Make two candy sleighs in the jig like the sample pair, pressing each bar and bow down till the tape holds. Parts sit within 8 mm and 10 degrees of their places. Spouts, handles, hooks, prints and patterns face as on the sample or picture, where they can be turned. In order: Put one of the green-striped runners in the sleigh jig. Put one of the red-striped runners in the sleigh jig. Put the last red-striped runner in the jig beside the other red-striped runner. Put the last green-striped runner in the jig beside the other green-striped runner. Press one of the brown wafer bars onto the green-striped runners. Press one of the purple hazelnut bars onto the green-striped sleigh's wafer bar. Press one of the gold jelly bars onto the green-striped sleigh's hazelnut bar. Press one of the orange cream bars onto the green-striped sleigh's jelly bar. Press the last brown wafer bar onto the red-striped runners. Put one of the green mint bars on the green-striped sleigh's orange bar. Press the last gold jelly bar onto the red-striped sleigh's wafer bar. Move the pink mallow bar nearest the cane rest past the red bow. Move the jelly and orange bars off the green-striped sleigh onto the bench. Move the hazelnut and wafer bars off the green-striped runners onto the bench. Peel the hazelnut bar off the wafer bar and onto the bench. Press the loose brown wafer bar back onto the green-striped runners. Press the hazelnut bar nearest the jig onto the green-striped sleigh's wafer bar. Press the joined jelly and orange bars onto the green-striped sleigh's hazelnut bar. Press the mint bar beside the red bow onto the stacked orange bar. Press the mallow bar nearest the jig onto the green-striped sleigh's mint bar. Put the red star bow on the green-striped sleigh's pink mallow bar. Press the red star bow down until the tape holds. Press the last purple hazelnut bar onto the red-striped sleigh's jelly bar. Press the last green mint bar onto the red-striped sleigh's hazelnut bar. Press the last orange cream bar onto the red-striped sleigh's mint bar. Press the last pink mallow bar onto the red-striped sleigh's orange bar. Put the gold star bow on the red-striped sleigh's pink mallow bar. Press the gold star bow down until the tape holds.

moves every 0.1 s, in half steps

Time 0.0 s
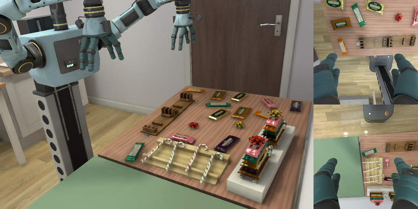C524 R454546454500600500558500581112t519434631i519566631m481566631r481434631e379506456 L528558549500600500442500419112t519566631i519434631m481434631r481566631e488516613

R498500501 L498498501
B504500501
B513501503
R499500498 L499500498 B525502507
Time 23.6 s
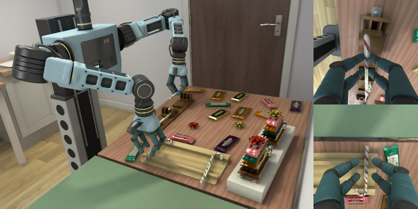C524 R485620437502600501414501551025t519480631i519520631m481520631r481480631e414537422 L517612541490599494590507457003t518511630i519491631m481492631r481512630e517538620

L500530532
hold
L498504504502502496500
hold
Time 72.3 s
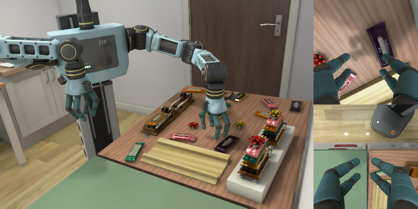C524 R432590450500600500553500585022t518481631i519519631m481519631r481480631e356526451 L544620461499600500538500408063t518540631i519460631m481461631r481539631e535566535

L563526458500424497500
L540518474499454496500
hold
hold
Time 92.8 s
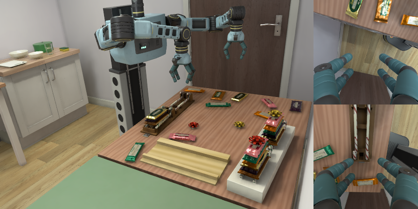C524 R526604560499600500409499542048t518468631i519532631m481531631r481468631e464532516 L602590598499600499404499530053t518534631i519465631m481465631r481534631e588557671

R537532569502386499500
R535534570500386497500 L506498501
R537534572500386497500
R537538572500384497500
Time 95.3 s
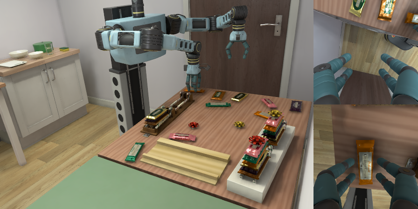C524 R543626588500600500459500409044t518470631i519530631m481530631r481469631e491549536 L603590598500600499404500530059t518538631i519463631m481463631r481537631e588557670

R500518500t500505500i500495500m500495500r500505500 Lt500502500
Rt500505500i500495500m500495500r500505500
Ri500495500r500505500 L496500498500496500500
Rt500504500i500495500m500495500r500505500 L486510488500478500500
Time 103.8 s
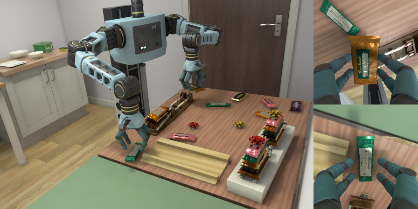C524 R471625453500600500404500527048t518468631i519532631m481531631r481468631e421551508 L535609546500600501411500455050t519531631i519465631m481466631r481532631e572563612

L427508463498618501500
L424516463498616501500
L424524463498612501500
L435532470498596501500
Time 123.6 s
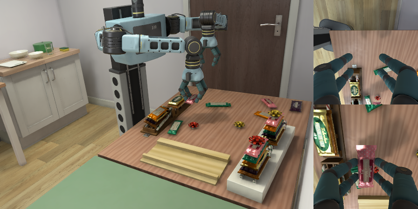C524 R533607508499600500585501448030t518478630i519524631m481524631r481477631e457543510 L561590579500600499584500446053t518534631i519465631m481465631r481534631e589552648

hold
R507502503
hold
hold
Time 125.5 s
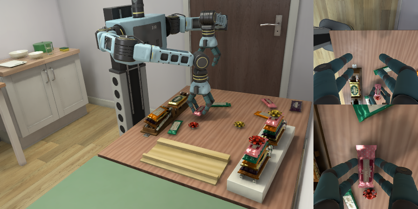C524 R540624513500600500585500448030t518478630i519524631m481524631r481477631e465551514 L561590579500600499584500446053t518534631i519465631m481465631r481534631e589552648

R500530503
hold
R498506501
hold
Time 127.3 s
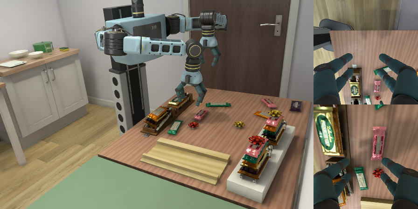C524 R526609508491599504586510450064t518460631i519540631m481540631r481460631e457544510 L561590579500600499584500446053t518534631i519465631m481465631r481534631e589552648

R367488447513494525500
R364500447511496526500
R368508449510498525500
R387516458510498520500
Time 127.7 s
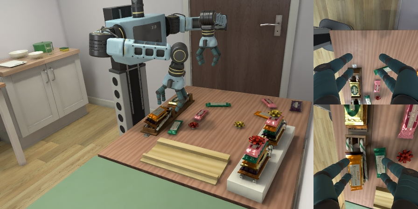C524 R504609500478597510585524453064t518460631i519540631m481540631r481460631e443543507 L561590579500600499584500446053t518534631i519465631m481465631r481534631e589552648

R414520468508496514500
R447516481
hold
R490502500
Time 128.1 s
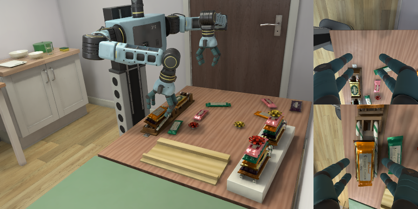C524 R495611496473596513584530455064t518460631i519540631m481540631r481460631e436545507 L560590579500600499584500446053t518534631i519465631m481465631r481534631e589552648

hold
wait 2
R495510503495500506500t500502500i500497500m500497500r500503500
R493522505493500510500t500506501i500492500m500491500r500509500
R490532507493500510500t500502500i500498500m500498500r500502500
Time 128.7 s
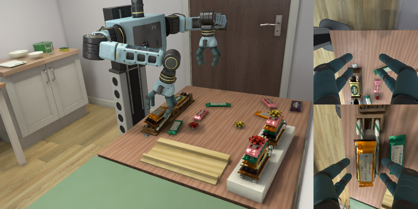C524 R494613496471595511583531454060t518462631i519538631m481538631r481462631e437545506 L560590579500600499584500446053t518534631i519465631m481465631r481534631e589552648

R489532505t500506500i500493500m500493500r500507500
R489526505t501500500i500501500m500501500r500499500
R492516503t500500501
Rt500498500i500502500
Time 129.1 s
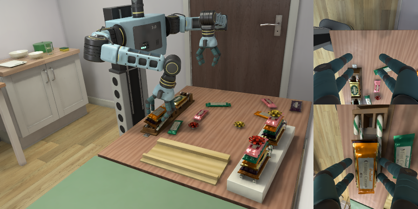C524 R493617497468594509583533454054t519465631i519535631m481535631r481465631e438547506 L560590579500600499584500446053t518534631i519465631m481465631r481534631e589552648

Rt500499500
hold
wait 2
Rt500505500i500495500m500495500r500505500
hold
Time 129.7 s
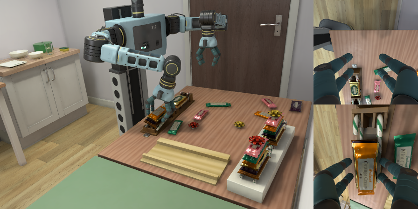C524 R493618497468594509583532454052t519466631i519534631m481534631r481466631e438547506 L560590579500600499584500446053t518534631i519465631m481465631r481534631e589552648

Rt500505500i500495500m500495500r500505500
Rt500505500i500495500m500495500r500505500
Rt500505500i500495500m500495500r500505500
Rt500505500i500495500m500495500r500505500
Rt499500500i500499500m500499500r500505500
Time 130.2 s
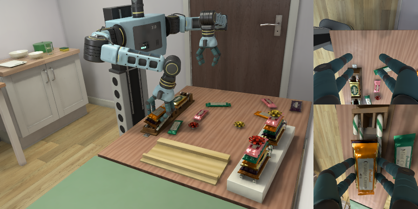C524 R493618497468594509583532454042t518471631i519530631m481530631r481471631e438547506 L560590579500600499584500446053t518534631i519465631m481465631r481534631e589552648

Rt500503499i500495499m500495499r500504499
Rt500506499i500489498m500490498r500509498
Rt500510497i500485496m500485496r500513496
Rt500509498r500513497
R497496502
R493492505499500498500
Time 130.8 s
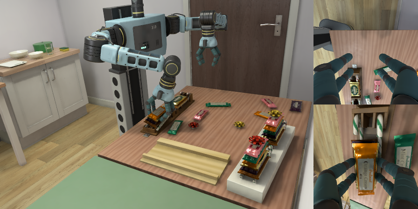C524 R493618497468594509583533454040t518472631i519528631m481528631r481472631e437547506 L561590579500600499584500446053t518534631i519465631m481465631r481534631e589552648

R493488505498500494500
R492484506496502488500
R492478506493504480500
R492474506492506471500
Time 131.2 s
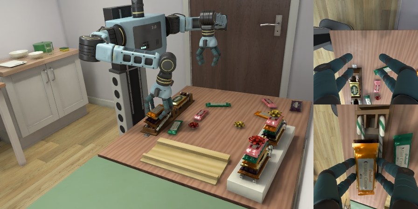C524 R492615498476597507584525452040t518472631i519528631m481528631r481472631e433546506 L561590579500600499584500446053t518534631i519465631m481465631r481534631e589552648

R492474506490506465500
R492476503489506464500
R497480502490506468500
R498484501493504476500
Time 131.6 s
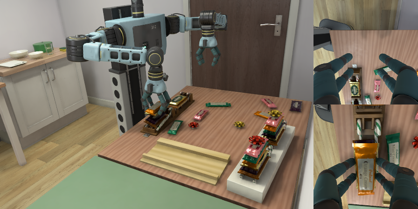C524 R491612498493600502585507448040t518472631i519528631m481528631r481472631e420545508 L560590579500600499584500446053t518534631i519465631m481465631r481534631e589552648

R501490502497504485500
hold
R500498503
hold
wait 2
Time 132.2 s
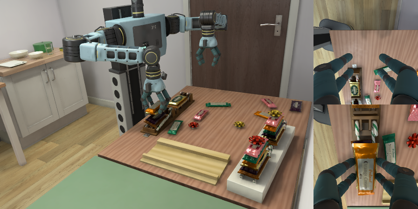C524 R492611498500600500585500447040t518472631i519528631m481528631r481472631e417546509 L560590579500600499584500446053t518534631i519465631m481465631r481534631e589552648

R490498483
R482498461499500498500
R470498433e488496504
R460500413
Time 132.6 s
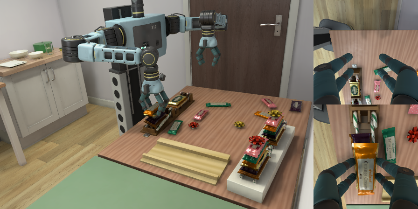C524 R489611492500600500585500447040t518472631i519528631m481528631r481472631e415546509 L561590579500600499584500446053t518534631i519465631m481465631r481534631e589552648

R453502396
R450506388
R454510400496500501500e497518500
R466508436e503518498
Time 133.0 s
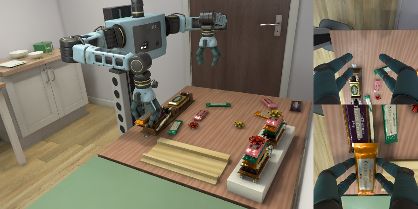C524 R481612475500600501585500447040t518472631i519528631m481528631r481472631e414547510 L560590578500600499584500446053t518534631i519465631m481465631r481534631e589552648

R482504468e502514499
Re502508499
hold
hold
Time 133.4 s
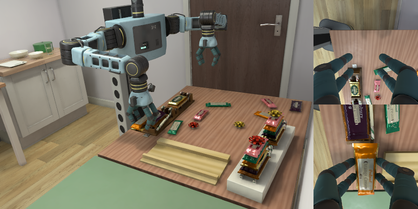C524 R479613471500600499585499447040t518472631i519528631m481528631r481472631e413548510 L560590579500600499584500446053t518534631i519465631m481465631r481534631e589552648

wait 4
R501496504
hold
hold
hold
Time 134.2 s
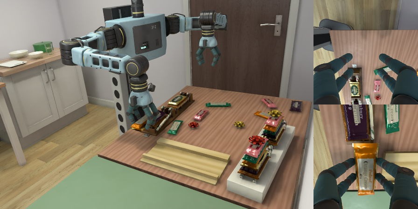C524 R479613471500600499585499447040t518472631i519528631m481528631r481472631e413549510 L560590578500600499584500446053t518534631i519465631m481465631r481534631e589552648

R487504489500520500500
R474512474500540500500
R461518459502566499500
R454522452502582499500
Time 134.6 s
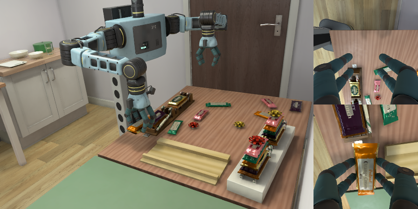C524 R476614467500600499574500432040t518472631i519528631m481528631r481472631e413549510 L560590579500600499584500446053t518534631i519465631m481465631r481534631e589552648

R452522450500592500500
R454524449500596500500
R454526449500596500500
R454528449500594500500
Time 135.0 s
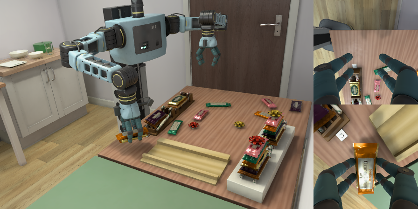C524 R468619458500600500528500404040t518472631i519528631m481528631r481472631e413551510 L560590578500600499584500446053t518534631i519465631m481465631r481534631e589552648

R457530457500580500500
R466530466498562501500
R478534479498538501500
R491534491
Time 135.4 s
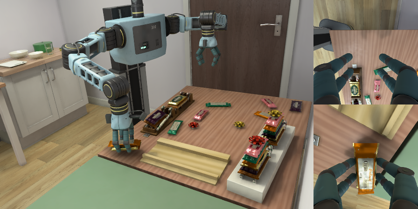C524 R462624452500600501488501401040t518472631i519528631m481528631r481472631e414553510 L560590578500600499584500446053t518534631i519465631m481465631r481534631e589552648

R497530500
R500520503
R500510503
hold
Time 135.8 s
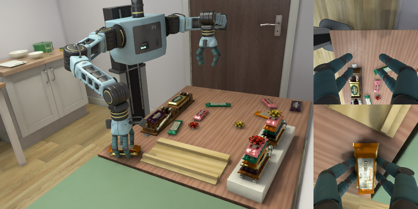C524 R462629451500600500486500401040t518472631i519528631m481528631r481472631e415554509 L560590578500600499584500446053t518534631i519465631m481465631r481534631e589552648

hold
R500500503500500500500t500506499i499490498m499490498r499510498
Rt500502500i500496500m500497500r500503500
Rt500499500i500501500m500501500r500499500
Rt500497500i500503500m500503500r500497500
Rt500495500i500505500m500505500r500495500
Rt500490500i500510500m500510500r500490500
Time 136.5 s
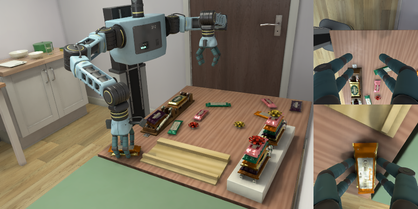C524 R462629451500600500486500401045t518469631i519530631m481531631r481470631e415554509 L560590579500600499584500446053t518534631i519465631m481465631r481534631e589552648

Rt500492500i500511500m500511500r500489500
Rt500495500i500511500m500510500r500490500
Rt500499500i500508500m500508500r500493500
Rr500499500
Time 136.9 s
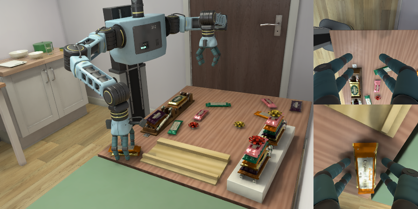C524 R462629451500600500486500401063t518462631i519541631m481541631r481459631e415554509 L560590579500600499584500446053t518534631i519465631m481465631r481534631e589552648

R500498503m500502500
Rt500504500i500493500m500493500r500507500
Rt500508499i500486499m500486499r500512499
R500496503t500510499i500483499m500483499r500515499
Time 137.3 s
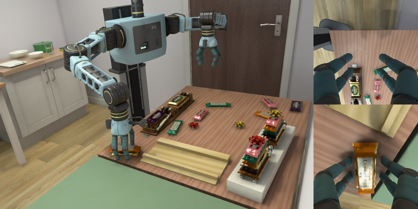C524 R462629451500600500486500401052t518467631i519535631m481535631r481466631e415554509 L560590578500600499584500446053t518534631i519465631m481465631r481534631e589552648

R500494503t500497500i500499500m500499500r500499500
R501490502i500506500m500505500
R501482502m500508501r500491501
R500460503m500505500r500495500e497482500
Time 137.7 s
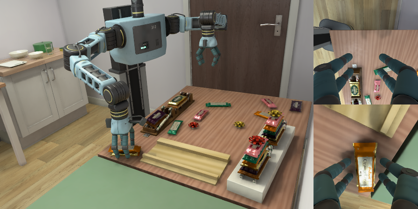C524 R462627451500600500486500401058t518463631i519537631m481537631r481463631e415554509 L560590578500600499584500446053t518534631i519465631m481465631r481534631e589552648

R503438508500496500500i500502500r500498500
R519420530502480506500m500501500
R539418561505460511500
R557430587509440516500
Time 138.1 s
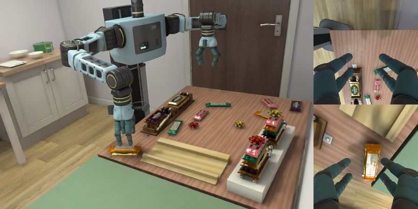C524 R465615457497600501499501400060t518462631i519538631m481538631r481462631e413550510 L560590578500600500584500446053t518534631i519465631m481465631r481534631e589552648

R566448600511428519500
R569466608514420520500
R571478609518416519500
R572486611521414519500e562488488
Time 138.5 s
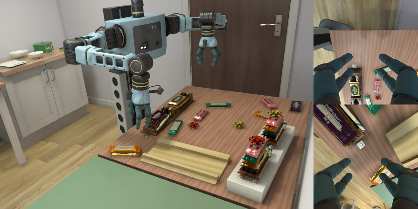C524 R477610474484599505542511410060t518462631i519538631m481538631r481462631e417548509 L560590579500600500584500446053t518534631i519465631m481465631r481534631e589552648

R572492611524416517500
R573504613526418516500
R571516609526424516500
R557530590524440513500
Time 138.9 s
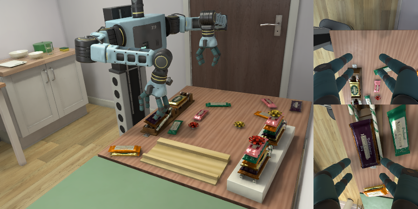C524 R489610491472596508576527441060t518462631i519538631m481538631r481462631e429547507 L560590579500600500584500446053t518534631i519465631m481465631r481534631e589552648

R541538564519456509500
R521530537
R508518519506488501500
hold
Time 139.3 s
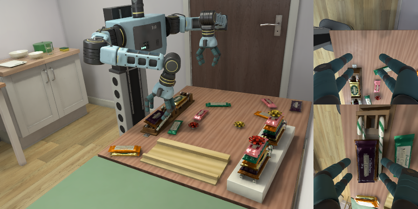C524 R493615498468594510583533455060t518462631i519538631m481538631r481462631e436549506 L561590579500600499584500446053t518534631i519465631m481465631r481534631e589552648

hold
hold
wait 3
R499500498
hold
